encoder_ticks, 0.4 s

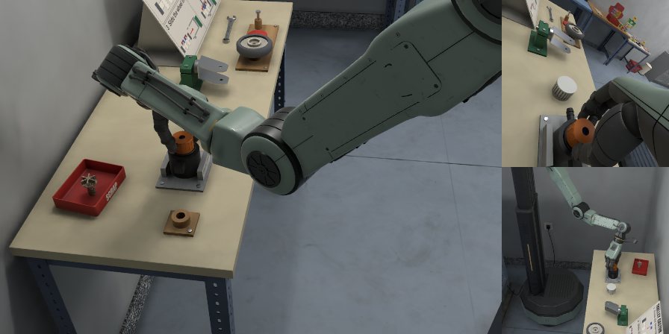R joints 33 32 65 -37 -97 88, 523 -433 930, 1 0 -100, -58 -81 0, 37, tips 17 28 148, 31 84 150, 9 84 150, -13 52 67. Torso joints 766. Camera 253 468 1657, 10 -74 -66, -99 -11 -3
2423,2412,2787,1627,949,3052,37,17,28,148,31,84,150,9,84,150,-13,52,67,766

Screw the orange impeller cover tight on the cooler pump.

2426,2517,2603,1655,869,3286,21,29,80,125,27,57,141,6,56,138,-13,51,68,766
